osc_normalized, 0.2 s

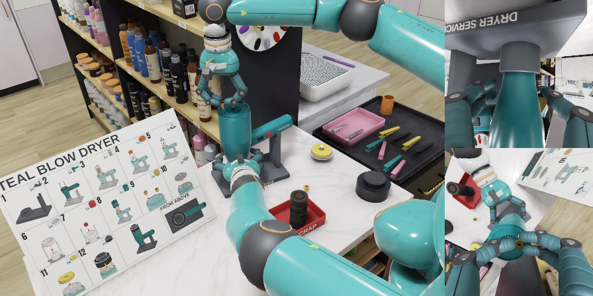R 589 -292 260, 1 0 -100, 99 16 1, 6, tips 0 -13 130, 12 8 130, -12 13 131. L 571 -312 85, 50 -80 -34, 85 53 1, 74, tips 0 46 145, 12 -45 147, -12 -45 147. Base. Camera 197 410 735, 40 -69 -60, -89 -45 -8

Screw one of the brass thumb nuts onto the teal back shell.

[-0.010, 0.004, -0.029, 0.000, 0.000, 0.000, 1.00, 0.000, 0.010, -0.006, 0.000, -0.008, -0.007, 0.000, -0.008, -0.002, 0.000, 0.000, 0.000, 0.000, 0.000, 0.000, -0.18, 0.000, 0.000, 0.000, 0.000, 0.000, 0.000, 0.000, 0.000, 0.000, 0.000, 0.000, 0.000]
